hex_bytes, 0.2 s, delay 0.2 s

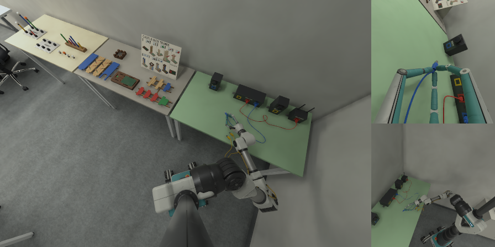R 352 1043 520, -26 44 86, 77 -45 46, 9, tips 0 -8 199, 14 8 200, -5 8 199. Base. Camera 1099, -1 92 40, 100 1 0

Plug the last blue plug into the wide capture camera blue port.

8057FD7FE800800800FFF800800800800800800800800800A709FC72B
